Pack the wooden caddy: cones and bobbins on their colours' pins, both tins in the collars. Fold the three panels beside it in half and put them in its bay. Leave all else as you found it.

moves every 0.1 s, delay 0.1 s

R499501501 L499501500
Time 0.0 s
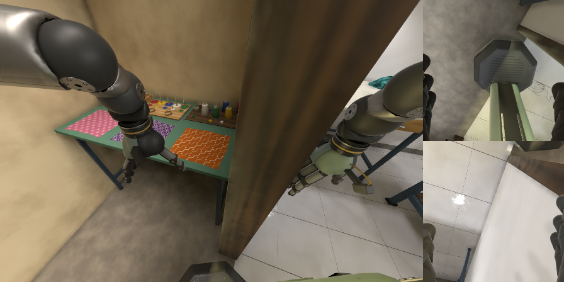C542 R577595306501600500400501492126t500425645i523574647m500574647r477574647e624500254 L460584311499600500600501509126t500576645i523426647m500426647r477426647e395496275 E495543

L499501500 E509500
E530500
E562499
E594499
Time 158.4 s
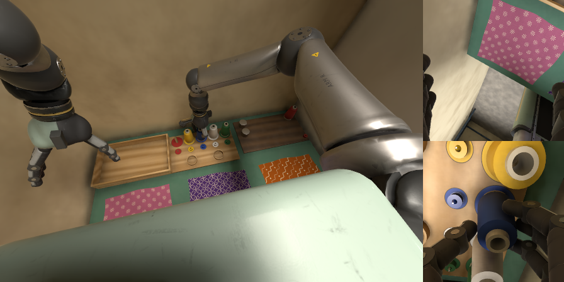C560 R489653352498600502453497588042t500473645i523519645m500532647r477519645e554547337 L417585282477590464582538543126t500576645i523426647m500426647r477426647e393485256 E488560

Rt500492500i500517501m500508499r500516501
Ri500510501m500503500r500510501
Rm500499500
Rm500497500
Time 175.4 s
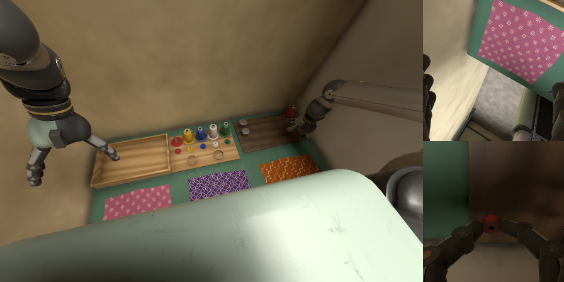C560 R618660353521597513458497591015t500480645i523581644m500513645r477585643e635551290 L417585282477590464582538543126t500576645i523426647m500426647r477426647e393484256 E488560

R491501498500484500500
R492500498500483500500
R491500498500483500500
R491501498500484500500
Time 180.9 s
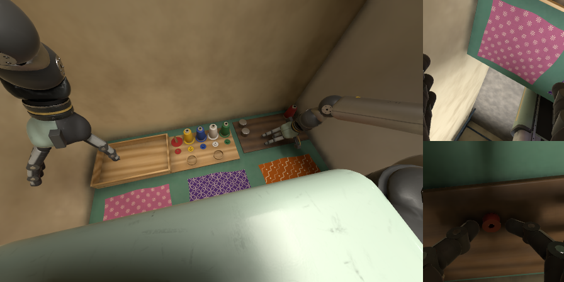C560 R595666351492597523402497479030t500474645i523588640m500522646r477589640e638554285 L417585282477590464582538543126t500576645i523426647m500426647r477426647e393484256 E488560

R499499499t500493500i500509493m500505500r500508494
R499497499t500489500m500508500r500506495
R500494500t500493500i500504497m500508500r500505496
R500491500500499500500t500498500
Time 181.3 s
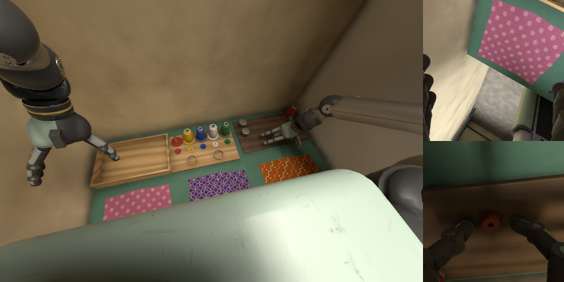C560 R595665351492597523402497479043t500467645i523601631m500528646r477599632e638554285 L417585282477590464582538543126t500576645i523426647m500426647r477426647e393484256 E488560

R500489499497497499500
R500489500494496497500
R500491501492494496500
R499492501490492496500
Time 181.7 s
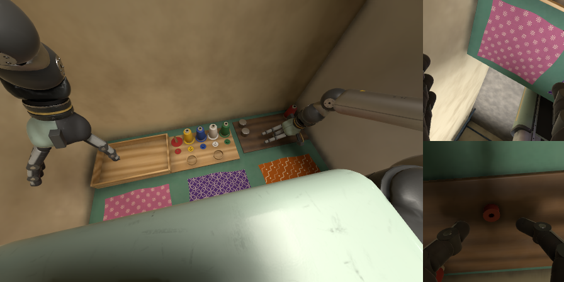C560 R595660352493598518403498475050t500464645i523602629m500532646r477601630e637553286 L417585282477590464582538543126t500576645i523426647m500426647r477426647e393484256 E488560

R499492501490492496500r500502498
R500492501492493496500
R500495500494495497500
R500497499496497498500
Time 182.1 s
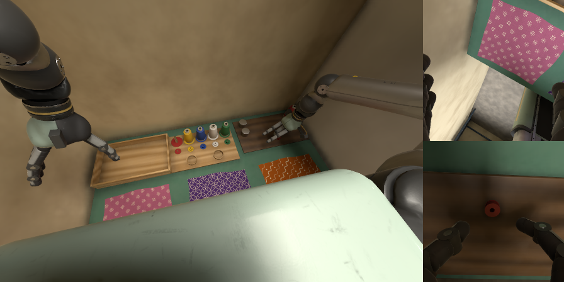C560 R595657352498600504407499464050t500465645i523602629m500533646r477601631e633551294 L417585282477590464582538543126t500576645i523426647m500426647r477426647e393484255 E488560

R500499499498499499500
hold
hold
hold
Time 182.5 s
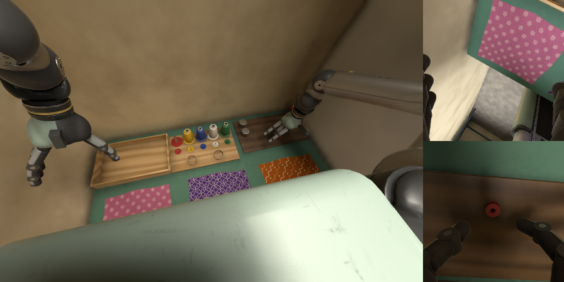C560 R596656352499600500407500462050t500465645i523602629m500533646r477601631e631551297 L417585282477590464582538543126t500576645i523426647m500426647r477426647e393484256 E488560

hold
Rt500499501i500499501m500502501r500501499
Rt500489503i500492506m500512503r500494504
Rt500478504i500482513m500527503r500485511
Rt500468501i500476515m500531501r500478513
Rt500470498i500479511m500528497r500485508
Rm500517497r500493503
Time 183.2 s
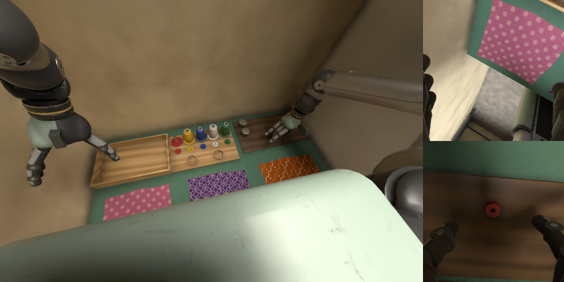C560 R596656352499600500407500462093t500446649i523587641m500557650r477584643e631551297 L417585282477590464582538543126t500576645i523426647m500426647r477426647e393484256 E488560

Rt500488497r500500499
Rm500504499r500503497
Rr500504497
R500500499500499499500t500502499i500496500m500497499r500498497
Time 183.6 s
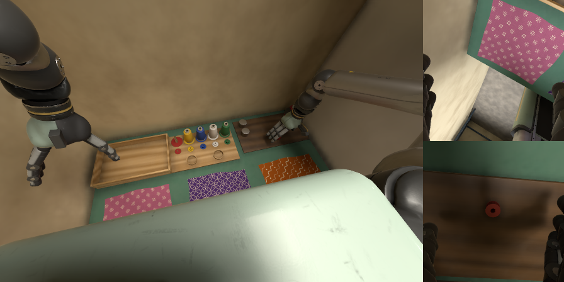C560 R596656352499600500407500462126t500426646i523574646m500574647r477572649e631551297 L417585282477590464582538543126t500576645i523426647m500426647r477426647e393484256 E488560

R500501499500498499500t500506499i500492500m500493499r500495497
R499501500500496500500t500509499i500490500m500491499r500491497
R499501499500495500500t500510499i500490500m500490500r500494498
R500501499500494500500t500509500i500490500m500490500r500493499
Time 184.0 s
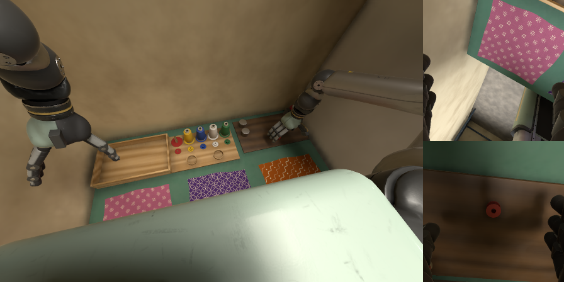C560 R596656352500600500409500459117t500431645i523566647m500566646r477565647e631551297 L417585282477590464582538543126t500576645i523426647m500426647r477426647e393484256 E488560

R500502499500492500500t500508500i500489500m500489500r500491500
R500502499500490500500t500507500i500489500m500489500r500490500
R500502499500489500500t500506500i500489500m500489500r500489500
R500502499500489500500t500507500i500489500m500489500r500489500
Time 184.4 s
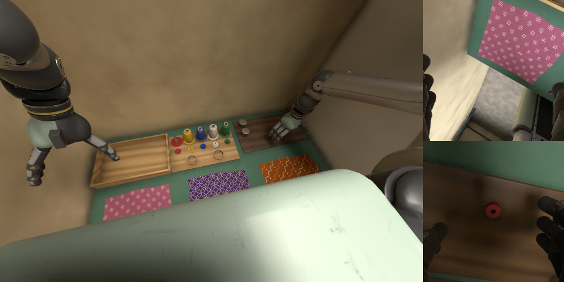C560 R596657352500600500414500448095t500441645i523553647m500554646r477555647e631551298 L417585282477590464582538543126t500576645i523426647m500426647r477426647e393484256 E488560

R500502499500488500500t500507500i500488500m500489500r500489500
R499502499500488500500t500508500i500488500m500488500r500489500
R499502499501488500500t500509500i500488500m500488500r500488500
R500502499501487500500t500510500i500488500m500488500r500488500
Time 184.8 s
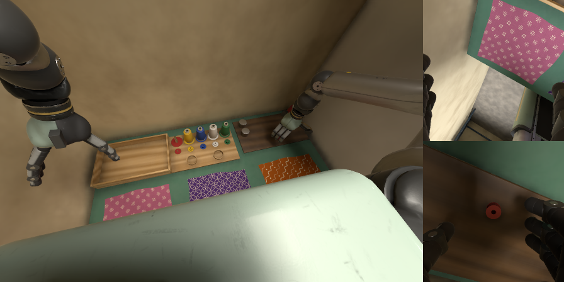C560 R595657352500600499425500434074t500448645i523539647m500540646r477542647e631551298 L417585282477590464582538543126t500576645i523426647m500426647r477426647e393484256 E488560

R500502499500487499500t500510500i500489500m500488500r500488500
R500502499500488499500t500510500i500495500m500495500r500490500e498496504
R500502499500488500500t500510500i500495500m500495500r500495500
R500502499500487500500t500511500r500496500
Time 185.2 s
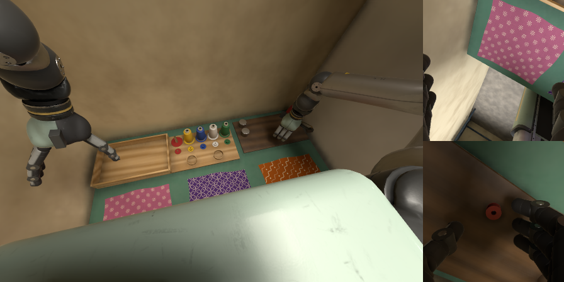C560 R596658352501600500439500421051t500459645i523527647m500527646r477528647e630551299 L417585282477590464582538543126t500576645i523426647m500426647r477426647e393484256 E488560

R500503499500488500500t500511499i500498500
R499502499500488500500t500502499i500498500r500497500
R499502499500488500500t500505498i500497499m500496499r500496499
R500502499500487500500t500503500i500499500m500499500r500500499
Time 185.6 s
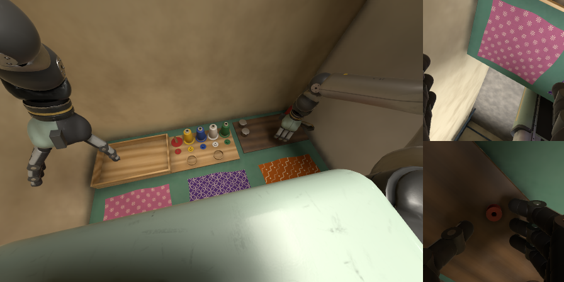C560 R595659352500600500455500411038t500469645i523525647m500525646r477525647e630551299 L417585282477590464582538543126t500576645i523426647m500426647r477426647e393484256 E488560

R500502499500488500500t500504500i500501500r500501500
R500502499501488500500t500499500i500501500
R500502499501488500500t500502500i500499500m500499500r500499500
R500502499500489499500t500501500i500501500m500501500r500501500
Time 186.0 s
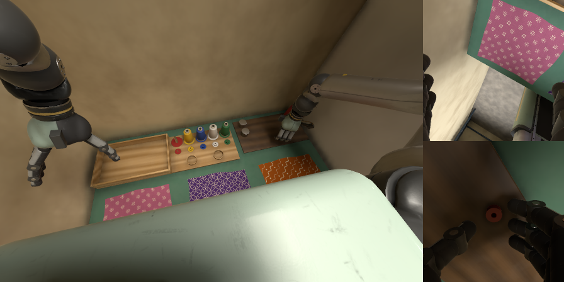C560 R596660352500600500473500404034t500472644i523524646m500524646r477524646e630551299 L417585282477590464582538543126t500576645i523426647m500426647r477426647e393484256 E488560

R499502499500490499500t500501500i500499500m500500501r500499500
R499502499500491500500t500504500i500498500m500498500r500498500
R500501499500493500500t500507498i500497499m500496499r500496499
R500501499500494500500t500501500i500501500m500501499r500501500
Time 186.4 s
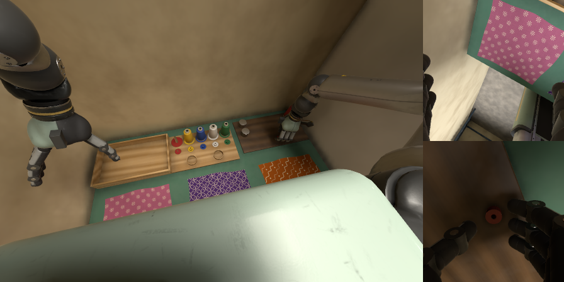C560 R596661352501600500488500401033t500473644i523523646m500524647r477523646e630551299 L417585282477590464582538543126t500576645i523426647m500426647r477426647e393484256 E488560

R499501500500496500500m500502500
R500501500500498500500i500503501
R500500499t500498501
hold
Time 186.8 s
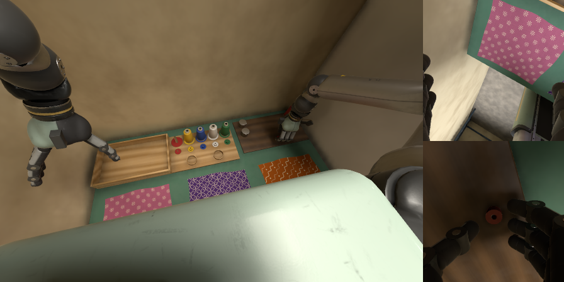C560 R596661352501600499495499400031t500475644i523524646m500524646r477524646e629551300 L417585282477590464582538543126t500576645i523426647m500426647r477426647e393484256 E488560

hold
hold
R500501499
R500503499
R500505499501500500500
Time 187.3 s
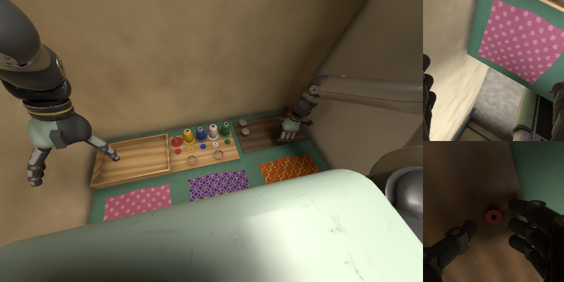C560 R596661352501600499495500400033t500474645i523524647m500524646r477524646e630551300 L417585282477590464582538543126t500576645i523426647m500426647r477426647e393484256 E488560

R499505499
R500506499
R500507499500500501500
R500507499
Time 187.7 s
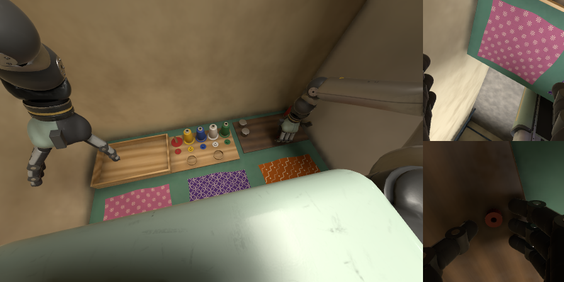C560 R596663352501600500495500400033t500473645i523524647m500524646r477524646e629552300 L417585282477590464582538543126t500576645i523426647m500426647r477426647e393484256 E488560

R500506499
R499505499
hold
R500502499
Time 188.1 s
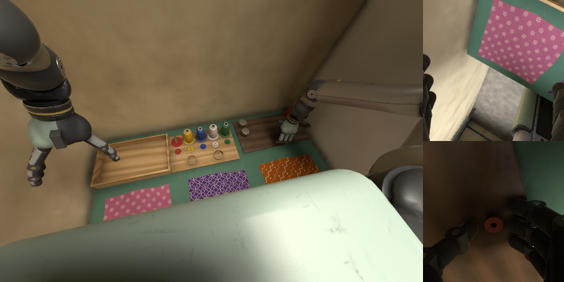C560 R595666352500600500495500400033t500473645i523524647m500524646r477524646e629553300 L417585282477590464582538543126t500576645i523426647m500426647r477426647e393484256 E488560

R500501499
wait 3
R500501499
R500502499
hold
R500502499t500503500i500496500m500497500r500497500
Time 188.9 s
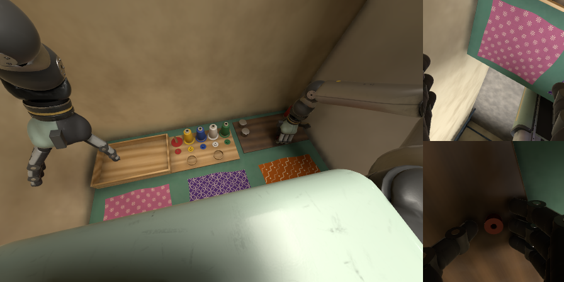C560 R596666352500600500495500400033t500473645i523524647m500524646r477524646e629553301 L417585282477590464582538543126t500576645i523426647m500426647r477426647e393484256 E488560

Rt500507500i500493500m500494500r500494500
Rt500510500i500489500m500490500r500491500
Rt500502500i500499500m500499500r500500501
Rt500505498i500497499m500498499r500498499
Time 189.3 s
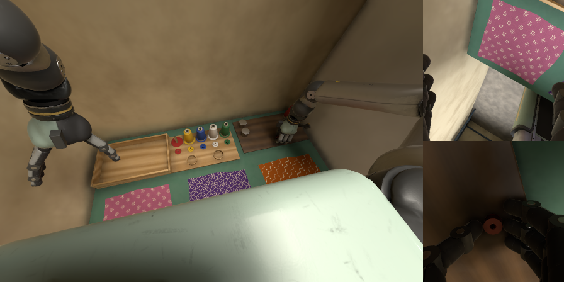C560 R596666352500600500495500400020t500480645i523518647m500517647r477518646e629553301 L417585282477590464582538543126t500576645i523426647m500426647r477426647e393484256 E488560

Rt500508497i500497499m500497499r500497499
Rt500509497i500495499m500495499r500495499
Rm500495499
Rt500505499m500494499
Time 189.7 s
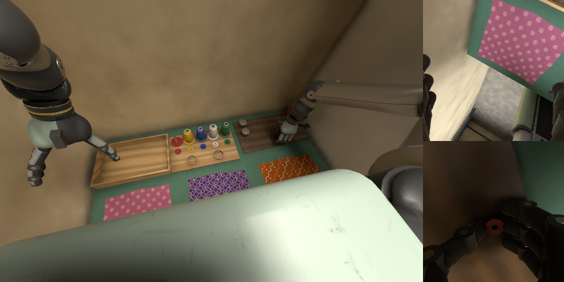C560 R596666352500600500495500400016t500484643i523515646m500518646r477515646e629553301 L417585282477590464582538543126t500576645i523426647m500426647r477426647e393484256 E488560

hold
Ri500499500m500493498r500499500
hold
Ri500499500m500492498r500499500
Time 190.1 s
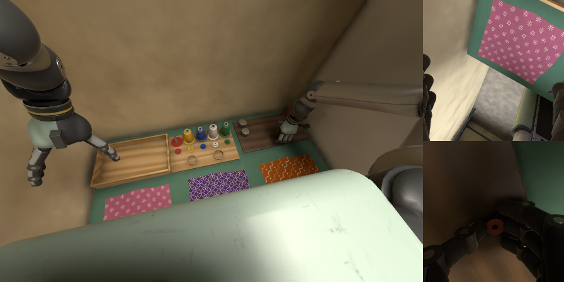C560 R596666352500600500495500400016t500484644i523513645m500518646r477514645e629553301 L417585282477590464582538543126t500576645i523426647m500426647r477426647e393484256 E488560

hold
hold
R500499499
R500496499
R499492499
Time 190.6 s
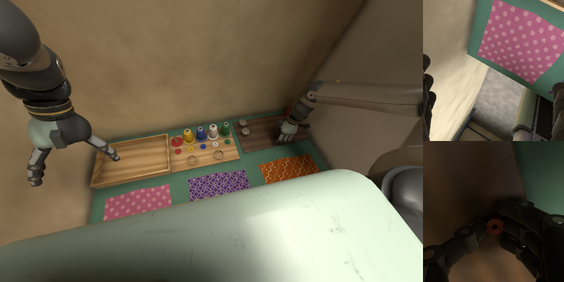C560 R596666352500600500495500400016t500484644i523513645m500518647r477513645e629553301 L417585282477590464582538543126t500576645i523426647m500426647r477426647e393484256 E488560

R499488499
R499483499
R497480499500499499500
R491480496
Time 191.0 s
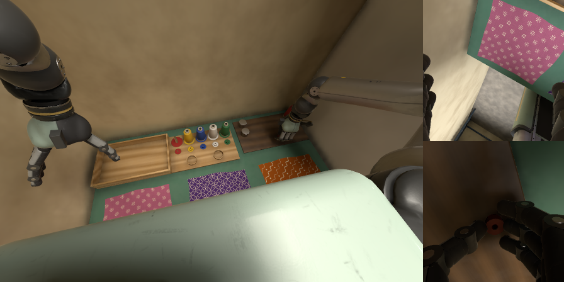C560 R595661352500600500495500400016t500484644i523513645m500518647r477513645e630551299 L417585282477590464582538543126t500576645i523426647m500426647r477426647e393484256 E488560

R483481495500498500500
R474488493500495500500
R466495491500492500500
R461500490500491500500
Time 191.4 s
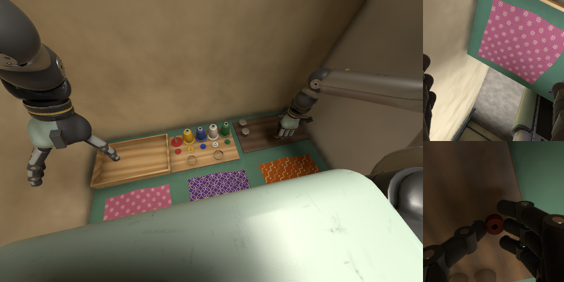C560 R588653350500600501499501400016t500484644i523513645m500518647r477513645e630549299 L417585282477590464582538543126t500576645i523426647m500426647r477426647e393484256 E488560

R458501490500491500500e484497521
R457500489500492500500e482496522
R456500488500491500500e480498522
R457501488499491500500e477500524
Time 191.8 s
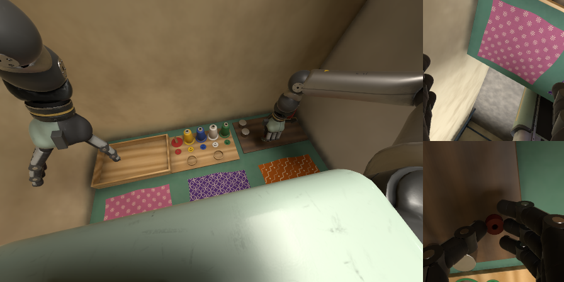C560 R571654346500600501512501401016t500484644i523513645m500518647r477513645e623549307 L417586282477590464582538543126t500576645i523426647m500426647r477426647e393485256 E488560

R458500489499492500500e475500524
R457500489500492501500e474501524
R458501489500492501500e473501522
R457501488500491500500e468500523
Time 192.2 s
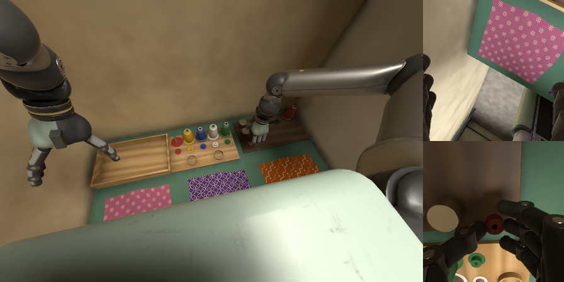C560 R552653341501600500525500403016t500484644i523513645m500518647r477513645e613549318 L417585282477590464582538543126t500576645i523426647m500426647r477426647e393484256 E488560

R457500489500491500500e465500522
R457500489500491500500
R457500489500492501500
R458501489500492501500
